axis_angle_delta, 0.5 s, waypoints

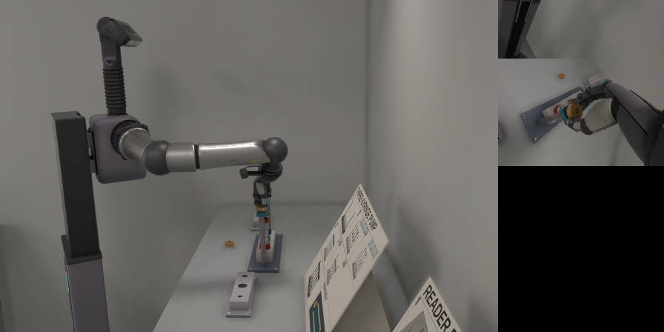R 356 -458 187, 0 0 -100, 17 99 0, 24, tips 13 20 104, 20 56 105, 6 56 105, -8 33 55. Base. Camera -210 -1712 604, 38 90 -21, 92 -40 -4

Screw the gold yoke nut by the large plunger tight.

position: -0.1 0.0 0.0; rotation: 0.00 0.00 -1.00 67.5; gripper: 0.6; thumb: 0.2 1.6 -0.3; index: -0.1 -0.5 -0.2; middle: -0.1 -0.8 -0.3; ring: 0.0 0.0 -0.3
base: 0.0 0.0 0.0
